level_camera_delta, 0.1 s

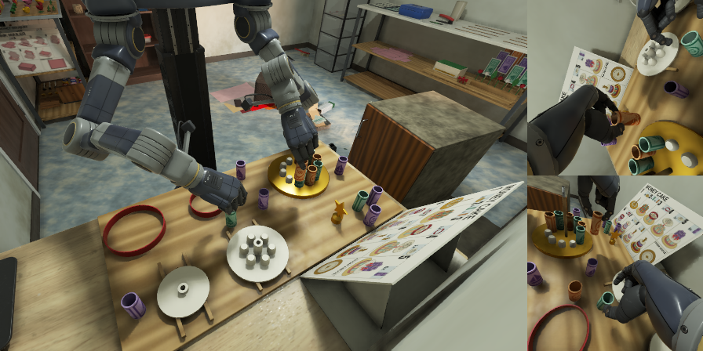R -63 495 425, 8 96 25, 99 -4 -16, 28, tips 15 17 124, 15 77 125, 6 44 74, -10 41 65, -22 39 60. L 124 440 526, 37 93 -1, -11 5 99, 11, tips 15 -29 124, 16 -65 125, 6 -44 64, -10 -41 57, -22 -41 51. Base. Camera 607, 3 69 73, 100 -5 0

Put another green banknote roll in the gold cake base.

R500500500500500500501t500500500m500500499r500500500l501500499 L490503545501486500489t502487497i501513496m500499499r499499499l500500500 B500500500
